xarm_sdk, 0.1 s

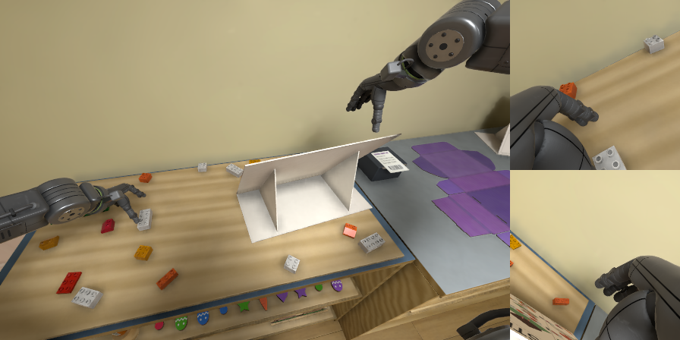R 503 -349 335, 0 0 -100, 100 0 0, 81, tips 13 -10 103, 18 89 104, 3 90 105, -11 90 102, -24 88 86. L 555 243 86, 2 -31 -95, -100 -7 0, 81, tips 13 9 104, 19 -83 106, 5 -88 105, -9 -33 55, -18 -33 50. Base. Head -12 43. Camera 135 -17 561, 72 -15 -68, -20 -98 0
right.set_servo_cartesian([503.1, -348.8, 334.7, 179.8, 0.0, 90.0])
right.set_gripper_position(850)
right.move_thumb(12.5, -10.4, 103.3)
right.move_index(17.8, 89.0, 104.3)
right.move_middle(3.3, 89.6, 105.3)
right.move_ring(-10.6, 89.9, 102.2)
right.move_little(-23.7, 87.8, 85.8)
left.set_servo_cartesian([555.4, 242.6, 85.5, 179.9, -17.8, -86.2])
left.set_gripper_position(850)
left.move_thumb(12.5, 9.1, 103.7)
left.move_index(19.2, -83.2, 106.1)
left.move_middle(4.8, -88.1, 105.0)
left.move_ring(-8.6, -33.4, 55.2)
left.move_little(-18.2, -33.1, 50.3)
base.move(0.0, 0.0, 0.0)
head.move(-11.7, 42.6)

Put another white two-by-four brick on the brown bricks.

right.set_servo_cartesian([503.1, -349.0, 334.6, 179.9, 0.0, 90.0])
left.set_servo_cartesian([554.4, 242.0, 84.3, 179.8, -4.8, -86.2])
left.set_gripper_position(771)
left.move_thumb(12.5, 6.1, 104.7)
left.move_index(20.2, -84.2, 105.1)
left.move_middle(4.8, -84.1, 105.0)
left.move_ring(-8.6, -33.4, 56.2)
left.move_little(-17.2, -33.1, 50.3)
